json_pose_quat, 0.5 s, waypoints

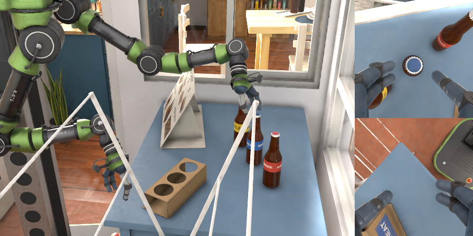R 265 -292 855, -1 -14 -99, -63 77 -10, 65, tips 0 -41 141, 12 41 142, -12 41 142. L 761 -53 1025, 36 -21 -91, -50 -86 -1, 56, tips 0 37 146, 12 -36 147, -12 -36 147. Camera 458 -1431 1730, 1 89 -46, 100 -3 -3
{"right": {"position": [0.265, -0.292, 0.855], "rotation": [0.030, 0.332, -0.941, 0.065], "gripper": 0.065, "thumb": [0.000, -0.041, 0.141], "index": [0.012, 0.041, 0.142], "middle": [-0.012, 0.041, 0.142]}, "left": {"position": [0.761, -0.053, 1.025], "rotation": [0.053, 0.943, -0.256, 0.208], "gripper": 0.056, "thumb": [0.000, 0.037, 0.146], "index": [0.012, -0.036, 0.147], "middle": [-0.012, -0.036, 0.147]}}

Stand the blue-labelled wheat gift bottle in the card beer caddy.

{"right": {"index": [0.012, 0.041, 0.143]}, "left": {"position": [0.771, -0.060, 0.996], "rotation": [0.053, 0.943, -0.255, 0.208], "gripper": 0.037, "thumb": [0.000, 0.027, 0.146], "index": [0.012, -0.027, 0.147], "middle": [-0.012, -0.027, 0.147]}}
